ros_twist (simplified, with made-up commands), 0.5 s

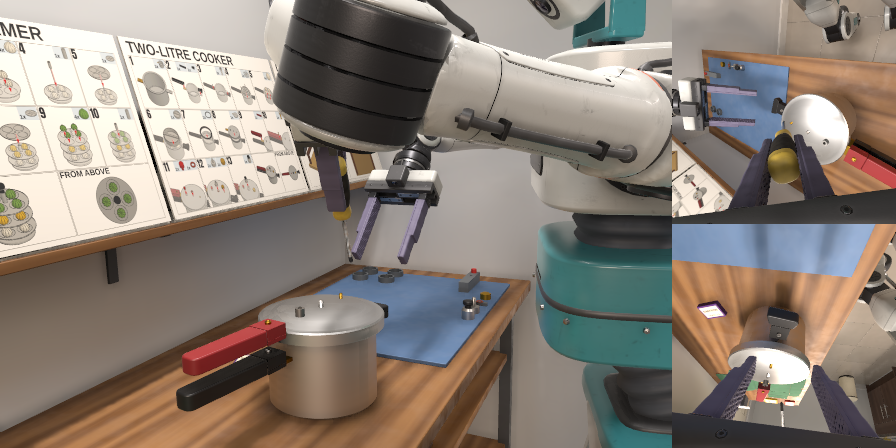R 380 -173 199, 18 68 -71, -96 27 0, 75. L 397 33 326, 5 -61 -79, -6 79 -61, 29. Base. Camera 194 789 412, 26 -95 -16, -97 -26 -3

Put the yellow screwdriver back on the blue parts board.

right_twist: {linear: {x: 0.002, y: 0.168, z: 0.204}, angular: {x: 0.01, y: 0.00, z: 0.37}}
right_gripper: {position: 0.050}
left_twist: {linear: {x: -0.029, y: -0.012, z: -0.013}, angular: {x: -0.20, y: -0.01, z: -0.13}}
left_gripper: {position: 0.000}
cmd_vel: {linear: {x: 0.000, y: 0.000}, angular: {z: 0.000}}
